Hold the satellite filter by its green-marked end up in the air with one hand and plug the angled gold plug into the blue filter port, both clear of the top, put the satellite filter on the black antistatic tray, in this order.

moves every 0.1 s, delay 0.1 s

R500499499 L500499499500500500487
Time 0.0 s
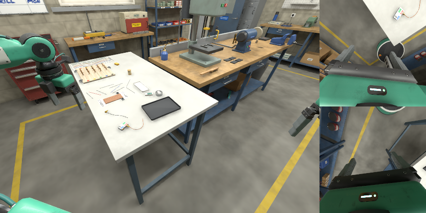C538 R612579309500600499403500525110e656536228 L408581352500600500597500475110e350523279

L504503501500502500500
L510509505500505500485
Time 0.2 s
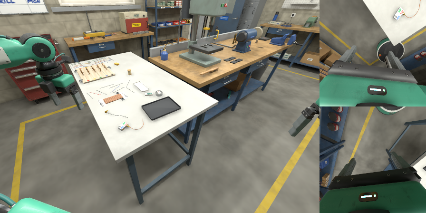C538 R612579309500600499403500525110e656536228 L408581352500600500597500475097e350523279

L519517511500507500500
L527525516500509500487
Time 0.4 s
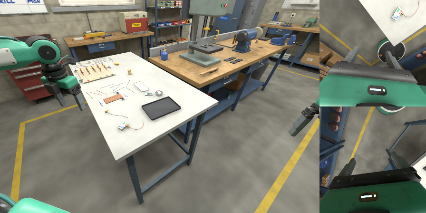C538 R612579309500600499403500525110e656536228 L411584354500600500596500470083e352521281

L532531519500509499500
L534534520501509499487
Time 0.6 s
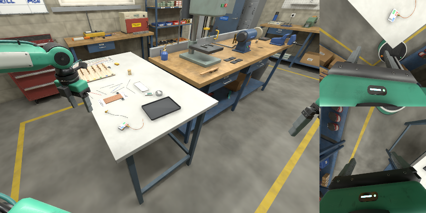C538 R612579309500600499403500525110e656536228 L418590358499600499593501464070e356517287

L534537520501509499500
L534538520501509499488
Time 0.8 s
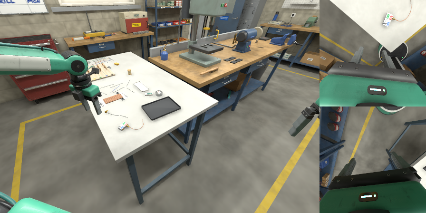C538 R612579309500600499403500525110e656536228 L425598362499600499591500458057e363514296

L532539519501508499500
L530540518501508499500
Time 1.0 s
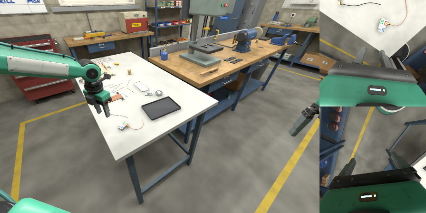C538 R612579309500600499403500525110e656536228 L433607367499600499588500452045e370513305

L527541516501507500500
L521539513501506500500
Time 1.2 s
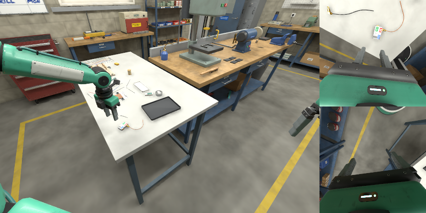C538 R612579309500600499403500525110e655536228 L439616371499600499584500446045e378515314

L514534509501504499500
L507527504
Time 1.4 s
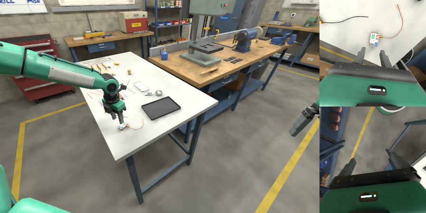C538 R612579309500600499403500525110e655536228 L443625374499600499582501443045e384518320

L502516501
L500505500
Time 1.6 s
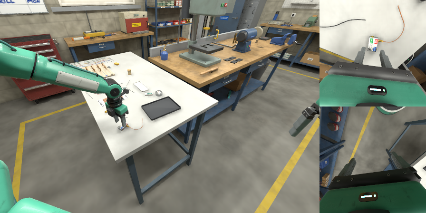C538 R612579309500600499403500525110e655536228 L445630374500600500582500442045e387521324

hold
L500499499
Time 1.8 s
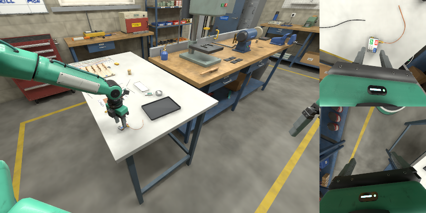C538 R612579309500600499403500525110e656536228 L445631375500600500582500443045e387521325

hold
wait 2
L499498498
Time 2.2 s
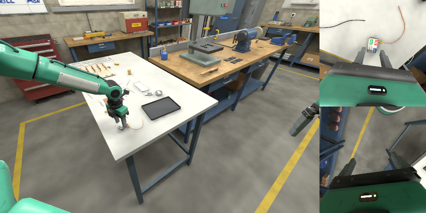C538 R612579309500600499403500525110e655536228 L445631375500600500582500443045e387521325

hold
L499499499
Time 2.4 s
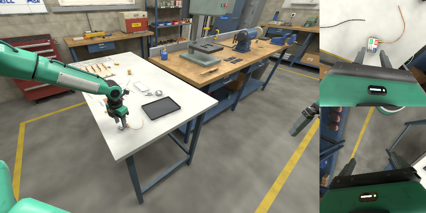C538 R612579309500600499403500525110e655536228 L445631374500600500582500443045e387521324

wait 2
L501504502
L502508505500499500500
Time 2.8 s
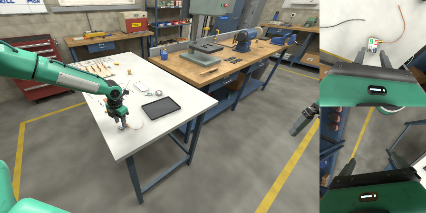C538 R612579309500600499403500525110e655536228 L445631374500600500582500443045e387521324

L502511505
L501511503
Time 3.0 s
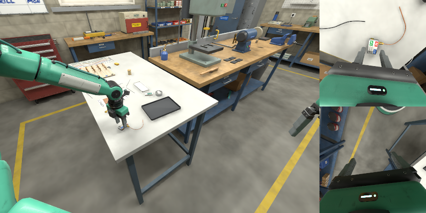C538 R612579309500600499403500525110e655536228 L445633376500600500582500443045e388522326

L500510501
L500507499
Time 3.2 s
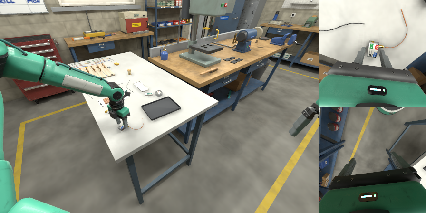C538 R612579309500600499403500525110e655536228 L445636377500600500582500443045e389524327

L500504499
hold
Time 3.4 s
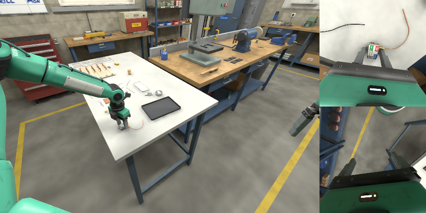C538 R612579309500600499403500525110e655536228 L446637377500600500582500443045e390525328

hold
hold
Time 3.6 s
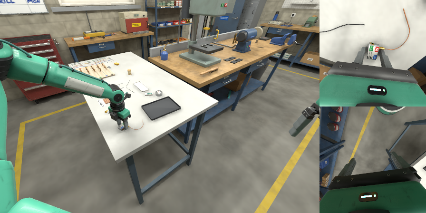C538 R612579309500600499403500525110e655536228 L446638377500600500582500443045e390525328

L499499499500500500460
L499499499500500500460
L499499499500499500461
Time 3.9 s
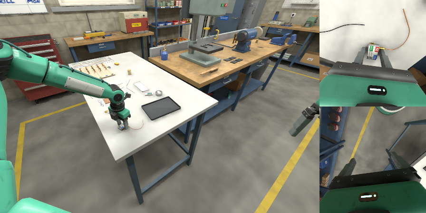C538 R612579309500600499403500525110e655536228 L446638377500600500582500443039e390525328

hold
R496500500500503501490 L500496499500503500500
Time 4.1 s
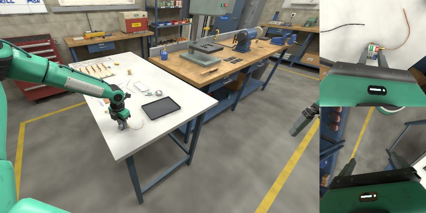C538 R612579309500600499403500525110e655536228 L446638377500600500583500444029e390525328

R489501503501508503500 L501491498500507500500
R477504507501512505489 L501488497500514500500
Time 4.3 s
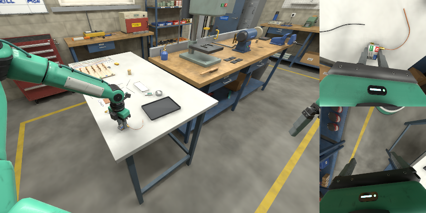C538 R612579309499600499404499527100e655536228 L446637377500600500582500442029e390525328

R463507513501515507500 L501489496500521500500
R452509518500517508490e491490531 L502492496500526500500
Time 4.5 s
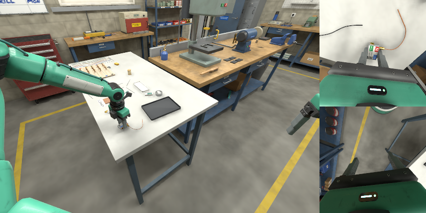C538 R607580311496600500407496535089e655536230 L446635376500600500576500435029e389524327

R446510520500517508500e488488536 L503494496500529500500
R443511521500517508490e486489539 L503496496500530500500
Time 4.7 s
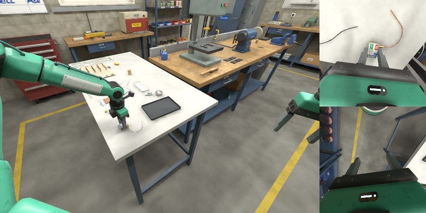C538 R597582315490599501412491547079e653534237 L447633376500600500561500421030e388524326

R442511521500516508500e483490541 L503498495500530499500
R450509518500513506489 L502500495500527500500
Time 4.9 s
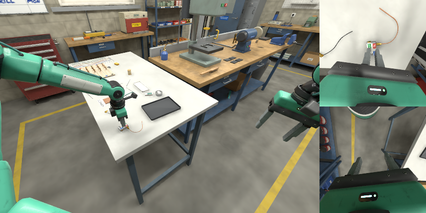C538 R585585320485599502420486558069e650531245 L447632375500600500541500409003e387525326

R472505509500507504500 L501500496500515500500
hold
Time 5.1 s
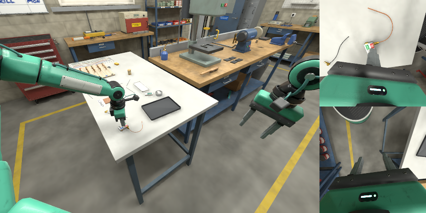C538 R574587324481598504427483566058e647529253 L448632374500600500521500402000e386526326

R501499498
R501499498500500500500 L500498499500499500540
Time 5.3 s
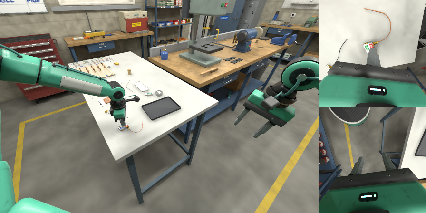C538 R572588324480598504428482568058e647529254 L448633373500600499518499402000e386526325

L498500500500492500540
L497500501500484500537
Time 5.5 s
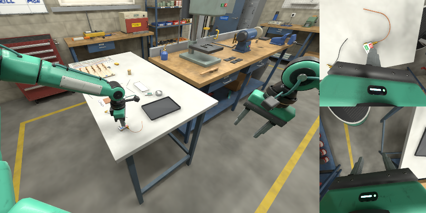C538 R572588325479598504428482568058e646529254 L448632374500600500518500402008e386526326

L497500502500477500500
L497500502500473500500
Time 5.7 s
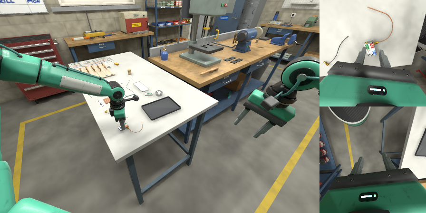C538 R572588325480598504428482568058e646529254 L448633374500600499530500404045e386526326

L496501501500474500500
L497503501500478500500
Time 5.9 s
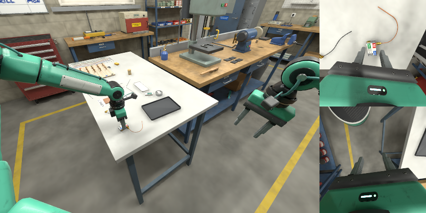C538 R572588325480598504428482568058e646529254 L447633375500600500549500413045e387525326

L498506501500486500500
L498508500500493501500
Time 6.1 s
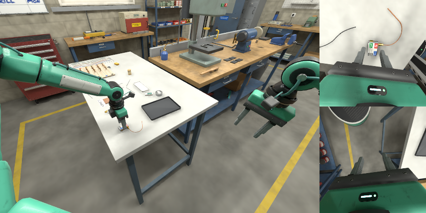C538 R572588325480598504428482568058e646529254 L446634375500600500563500422045e387524326

L499509499
L500508499
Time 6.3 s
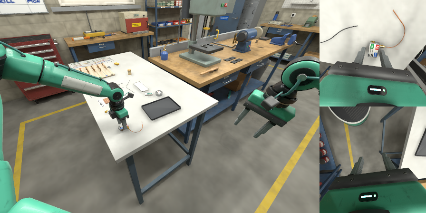C538 R572588325480598504428482568058e646529254 L446635375500600500568500426045e388525327

L500505499
L500502499
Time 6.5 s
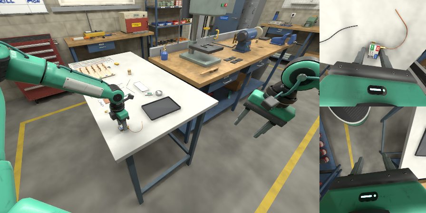C538 R572588325480598504428482568058e646529254 L446638375499600500568500427045e389526327

L500501498
hold
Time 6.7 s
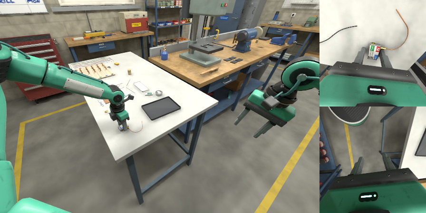C538 R572588325480598504428482568058e646529254 L446638375499600500568500427045e389526328

L500499499
hold
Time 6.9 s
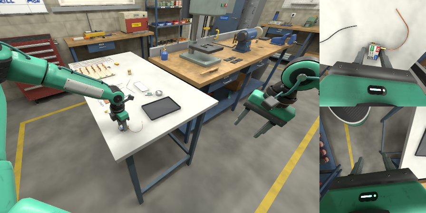C538 R572588325480598504428482568058e646529254 L446639375499600500568500426045e389526328

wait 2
R499499499500500500487 L501499498
L502499498500500500460
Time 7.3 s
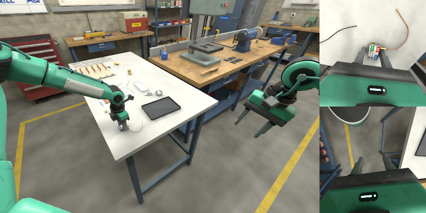C538 R572588325480598504428482568058e646529254 L446639375499600500568500426045e389526328

R500500499 L501499499500500500460
L500499499501500500461
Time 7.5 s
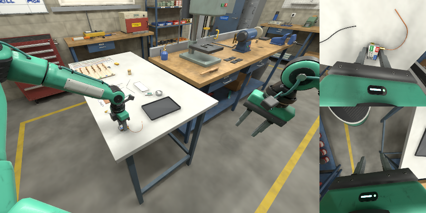C538 R572588325480598504428482568045e646529254 L446639375499600500568500426030e389526328

hold
R499499499
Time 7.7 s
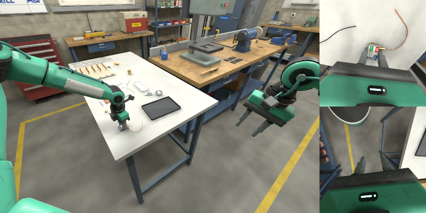C538 R572588325480598504428482568045e646530254 L446639375499600500568501426029e389526328

R495500501500503502500
R489501503499507503500 L500499499500501500500
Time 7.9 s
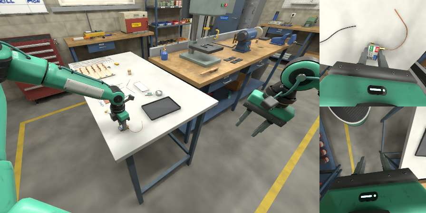C538 R571588325479598504429482568045e646530254 L446639375499600500568501426029e389526328

R479503507499509504500 L500496499500505500500
R469505511499510505500 L500492499500510499500
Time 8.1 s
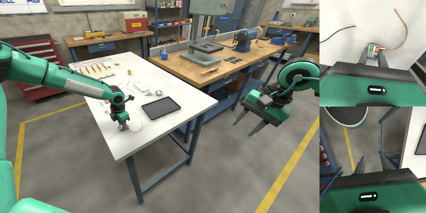C538 R568589326477597504434481573045e645530256 L446638375499600500566501425029e389526328

R464506513498510506500e485497526 L501491498500516499500
R462507513498510506500 L502493497500522500500
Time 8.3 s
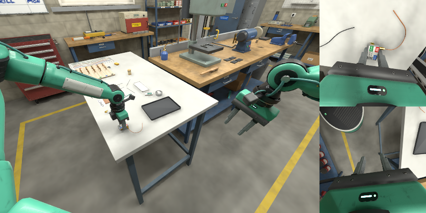C538 R561590329473596505441479578045e643530260 L446637375500600500559500419029e388526327

R462507513499509505500 L502496496500526500500
R462507513499509505500 L503497496500528500500
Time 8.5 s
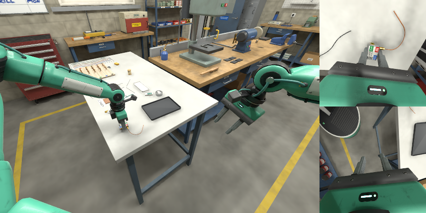C538 R553592332470595505447479582045e640529266 L447636374500600500543500410029e388526327

R462507513498509505500e478500528 L503498496501528500500
R462507514498508505500e476499528 L503500496501527500500
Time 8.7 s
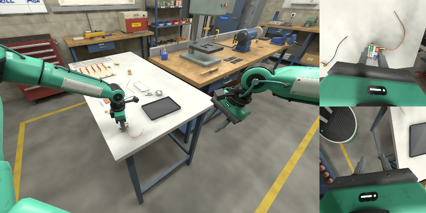C538 R544594335467594506454478586045e635529272 L448635374500600500523500403029e387527326

R462507514498508505500 L502503497500525500500
R463507513498508505500 L502504497500522500500
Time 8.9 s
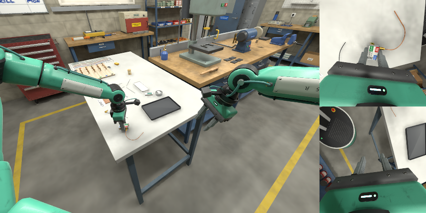C538 R536595339464593506460478589045e630528278 L448636373500600500503500400029e386527326

R466507512498507504500 L502505497500515500500
R470506510499506504500 L501505498500508500500
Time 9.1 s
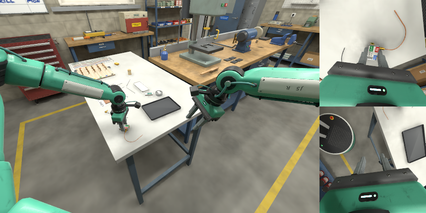C538 R528597342462592507466479592045e625529284 L449637373500600500487500401029e386529327

R477505507499505503500 L501503499500504500500
R484503505500503502500e487502511 L501500498500501500513
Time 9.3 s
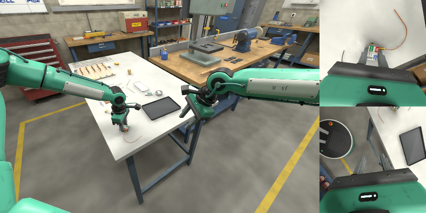C538 R521599344460591507471480593045e621530288 L449639372500600500482500402029e387530327

R492501502500502501500e492500506 L501499498
Re498501502 L500499499501500500500
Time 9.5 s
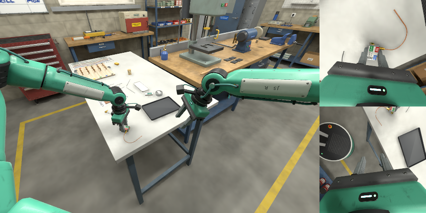C538 R518600345459591508473480594045e618530291 L449639372500600500482499402039e387530327

hold
hold
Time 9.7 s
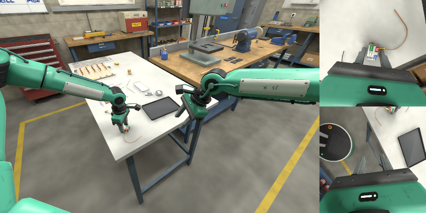C538 R518600345459591508473480594045e617530291 L449639373500600500482500402042e387530327

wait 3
L501499498
R501498498 L502499498
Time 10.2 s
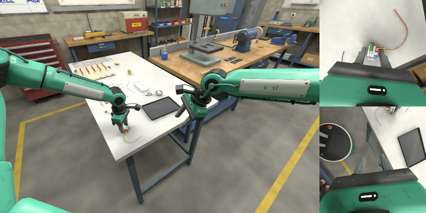C538 R518600345459591508473480594045e617530291 L449639373500600500482500402042e387530327

hold
R501499498 L501498499
